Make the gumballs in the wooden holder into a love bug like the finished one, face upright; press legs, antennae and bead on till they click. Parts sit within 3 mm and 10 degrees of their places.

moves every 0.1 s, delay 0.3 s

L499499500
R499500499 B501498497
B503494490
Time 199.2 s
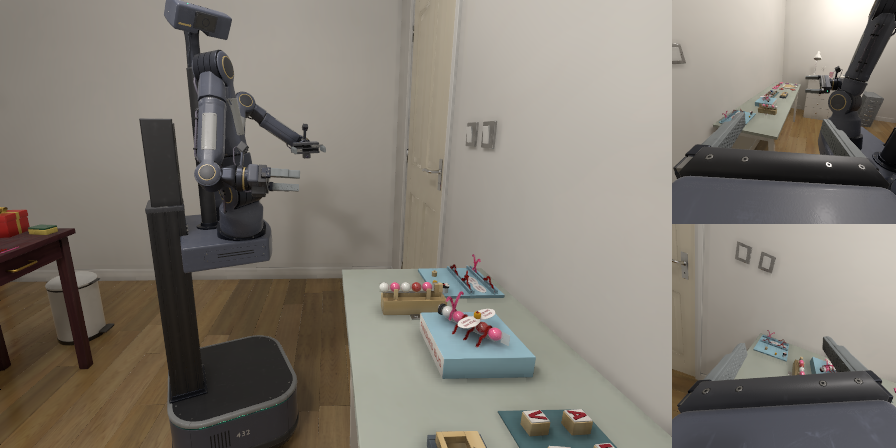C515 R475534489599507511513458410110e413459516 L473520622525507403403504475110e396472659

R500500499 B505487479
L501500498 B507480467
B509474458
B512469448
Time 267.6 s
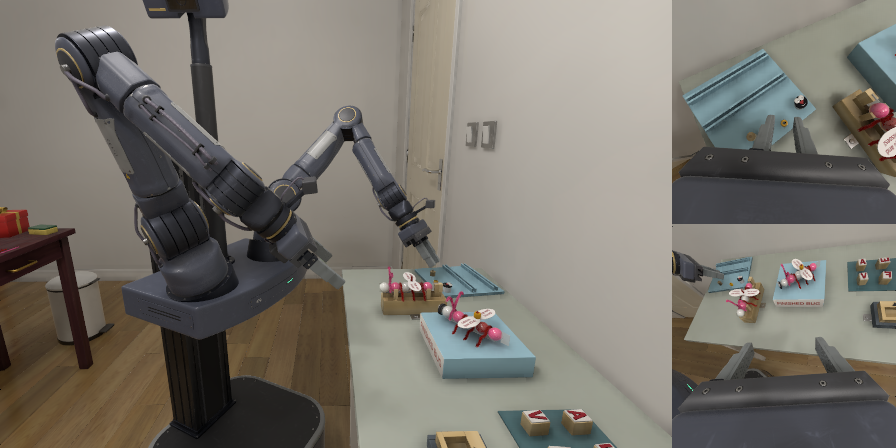C515 R499565404566570527524515404089e402473406 L572596490551579465444500417026e511496558

hold
hold
L501508497500500499500
L504518495
L505523495
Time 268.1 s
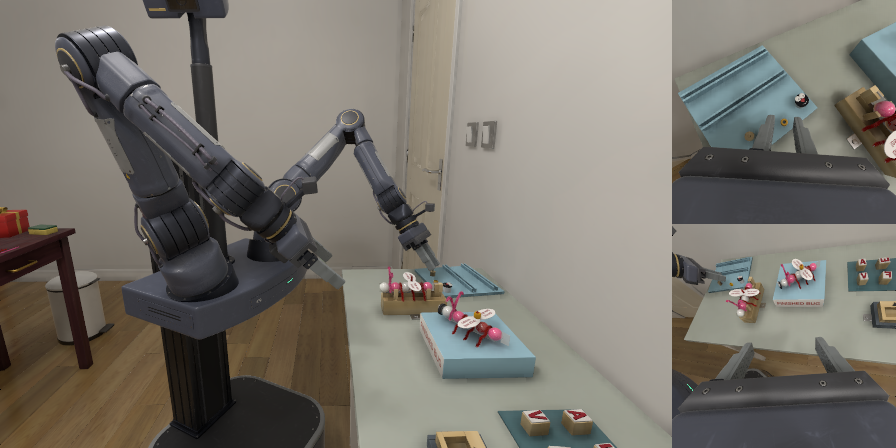C515 R499565404566570527524515404089e402473406 L572597490551579465444500417026e512497559

L505520495
L503513497
L501507499
hold
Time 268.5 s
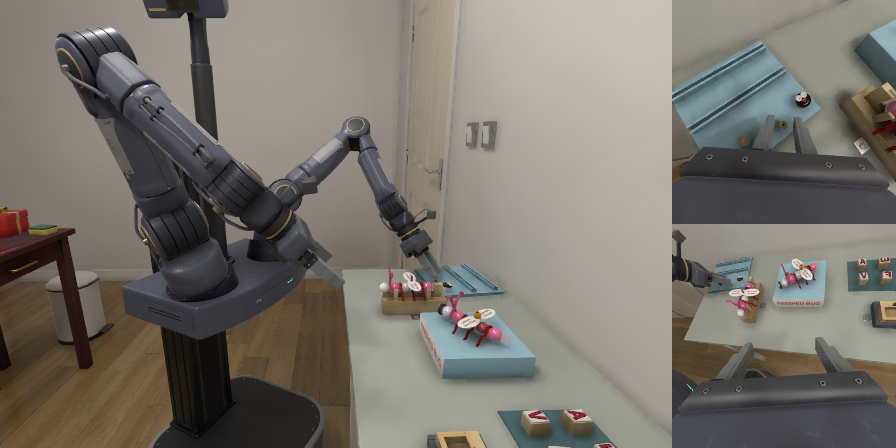C515 R499565404566570527524515404089e402473406 L573605488552578465444500417026e519506560

hold
hold
L500499500500500500474
hold
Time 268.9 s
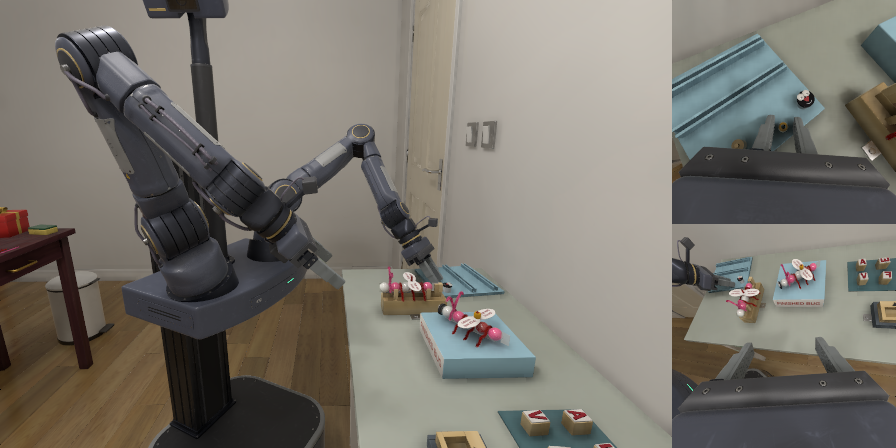C515 R499565404566570527524515404089e402473406 L574608488552578465445500417026e520509561

L499499500
hold
hold
hold
hold
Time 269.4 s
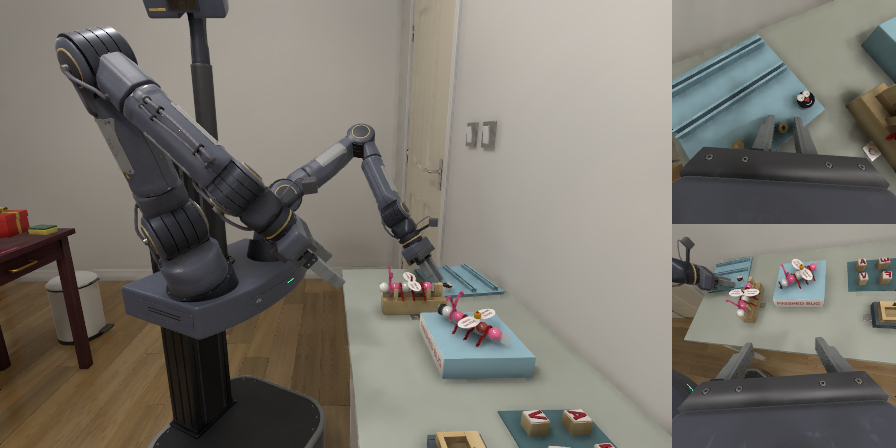C515 R499565404566570527524515404089e402473406 L574608488552578465444500417016e520509560

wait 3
L499489500
L498477499
L494464493500497500500
L489457487501493500500
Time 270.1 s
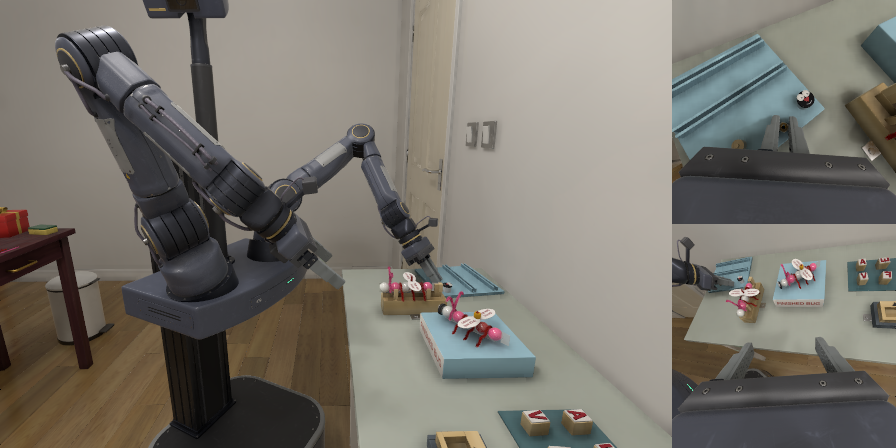C515 R499565404566570527524515404089e402473406 L574606488552578465445500417012e520507560

L482459476501488500500
L476469469500484500500
L471478463500481500500e508496471
L469483460500479500500
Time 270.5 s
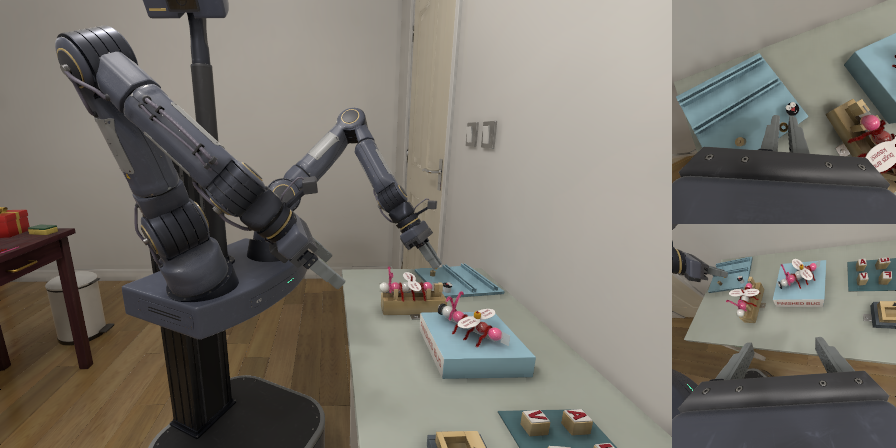C515 R499565404566570527524515404089e402473406 L570590482555578471453500412012e512494553

L469486460500479500500
L470486461500479499500
L473489468500482499500
L478493474500486500500
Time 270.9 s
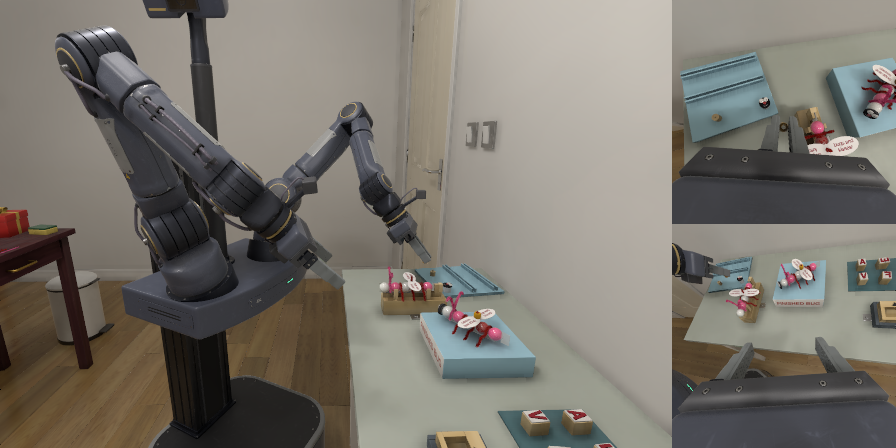C515 R499565404566570527524515404089e402473406 L558583466561578488480500402012e516493537

L487502486500492500500
L495511495
L499512500
L500506500500500500500
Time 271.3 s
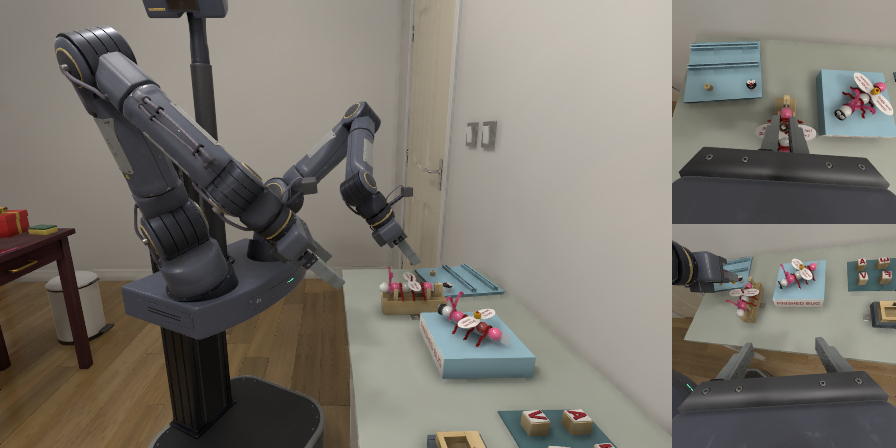C515 R499565404566570527524515404089e402473406 L548580455563578501501500400012e518495521

L499502500
hold
hold
hold
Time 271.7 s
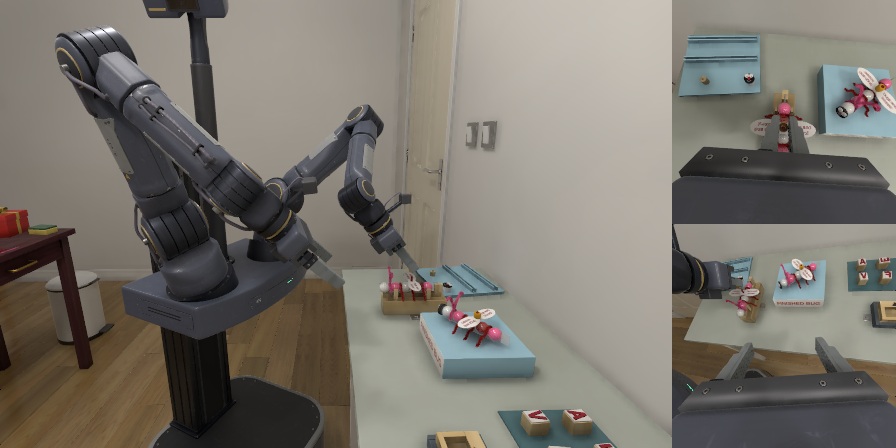C515 R499565404566570527524515404089e402473406 L548584454563578501501500400012e520496519

L500500501
L501502500
L501505500
L500505500
L499505500
L499505501
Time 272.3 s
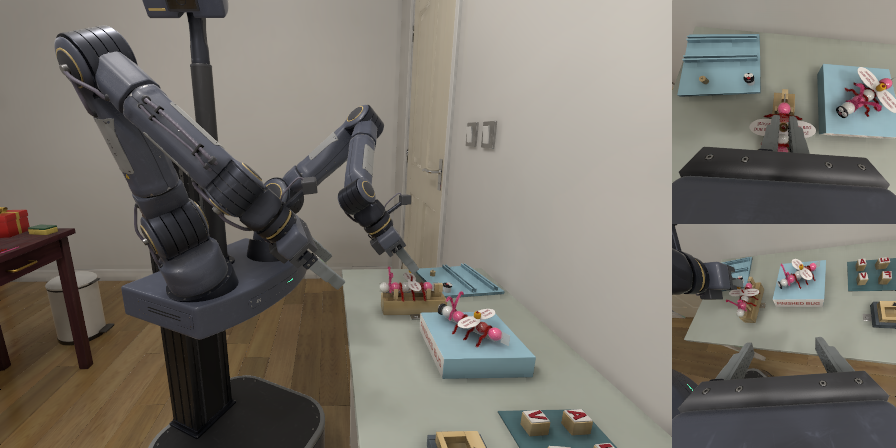C515 R499565404566570527524515404089e402473406 L549585454563578501501500400012e520497519

L500506501
L500505501e505506499
L500504501
L499503501
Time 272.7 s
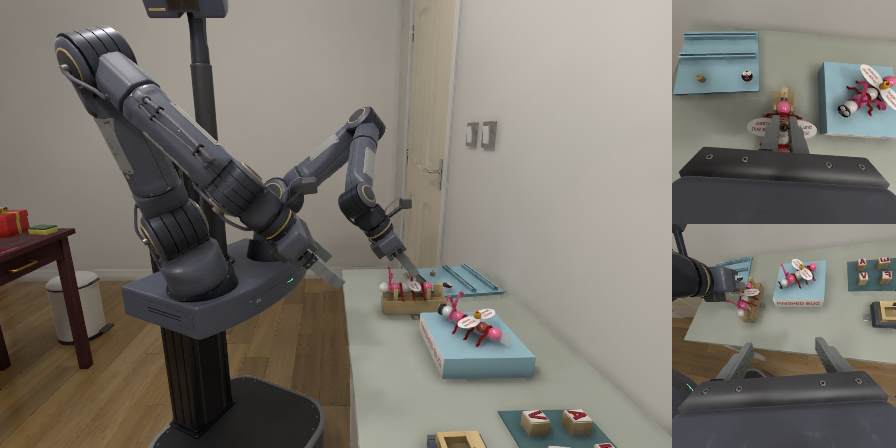C515 R499565404566570527524515404089e402473406 L549587454563578501501500400012e521498518

hold
hold
hold
L499503500
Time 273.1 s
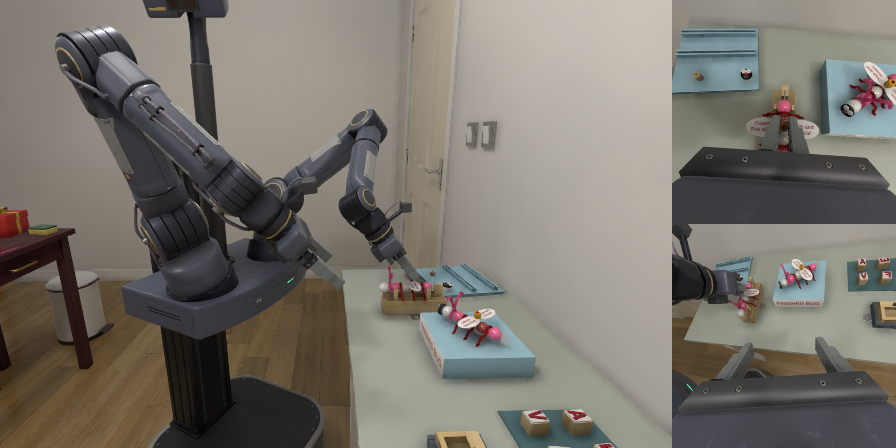C515 R499565404566570527524515404089e402473406 L549589454563578501501500400012e523500518

L499506500499499500500
L499505500
L499504500500500501500
hold
hold
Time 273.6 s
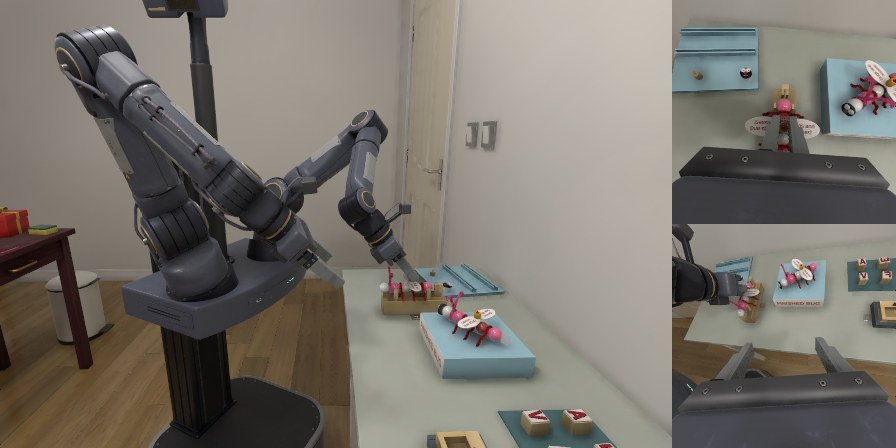C515 R499565404566570527524515404089e402473406 L549590454563578501502500400012e523500517

L499501500
L499499500499500501512
L499498500
hold
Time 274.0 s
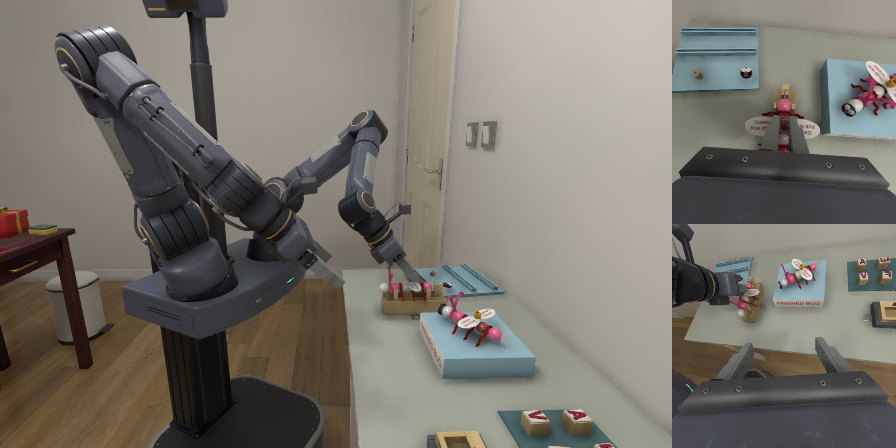C515 R499565404566570527524515404089e402473406 L549590454563578502502500400012e523500517

hold
hold
hold
L500490501500500501500
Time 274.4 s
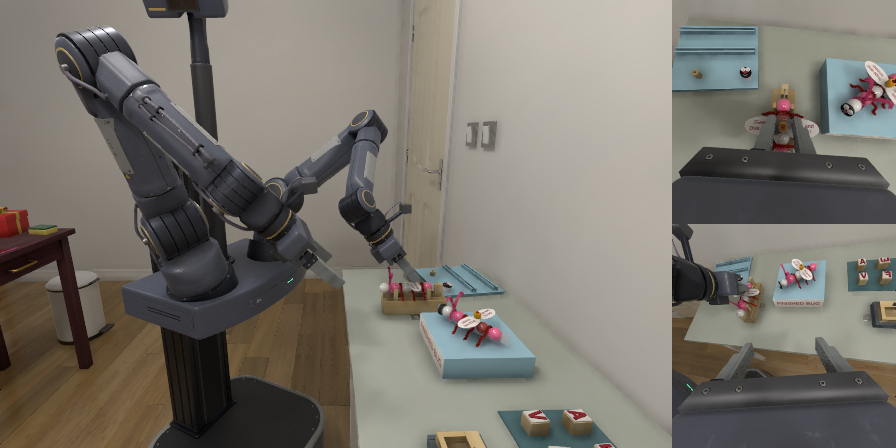C515 R499565404566570527524515404089e402473406 L549589454562578501502499400024e523500517

L502483503500500502500
L507487507500499508500
L514496512499498515504
L520502518498498522500
L523504520497498526507
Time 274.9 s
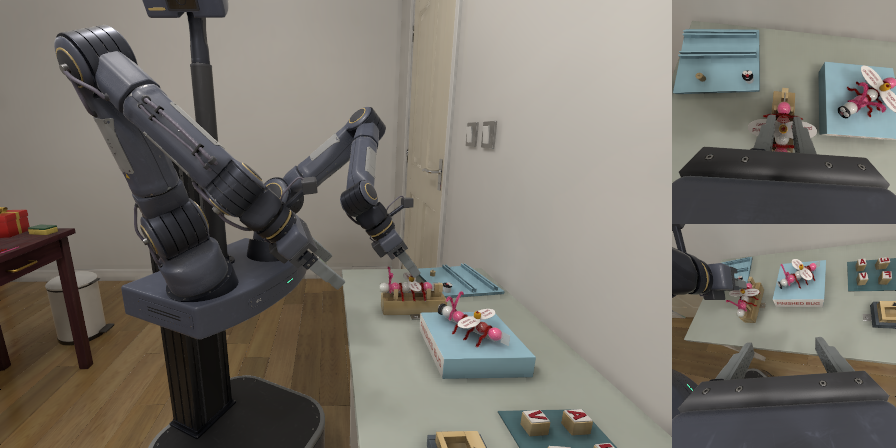C515 R499565404566570527524515404089e402473406 L550585455558581501503500400024e521497521

L525505521497497528500e516524527
L525505521497497528500e519531520
L525504522498497528500e520535512
L524503521498498528505
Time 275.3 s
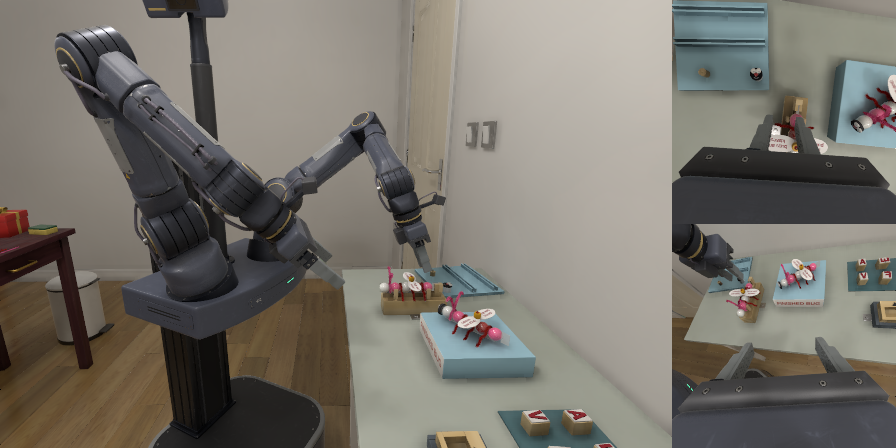C515 R499565404566570527524515404089e402473406 L560586462526597500507498400031e525503533

L524502520497498528500
L524501520497497527500
L521501517498498523500
L516502513499498517500
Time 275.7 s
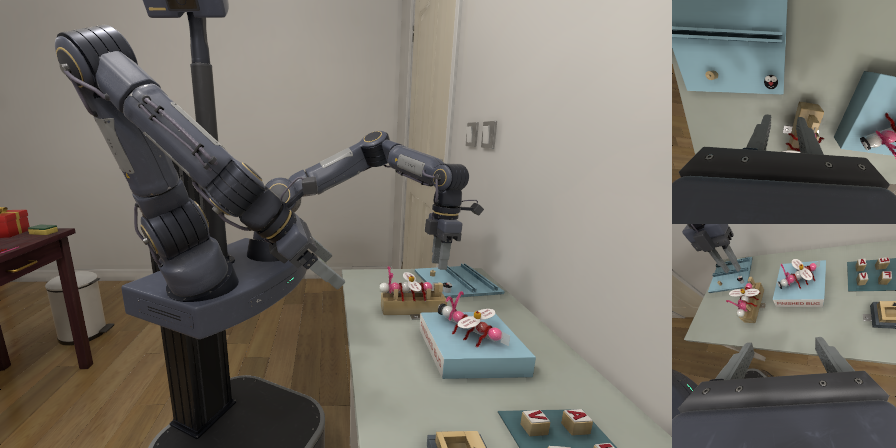C515 R499565404566570527524515404089e402473406 L570588471484599497511499401036e534518535

L509508508500499510500
L503513504500499504500
L500511502
L500506501
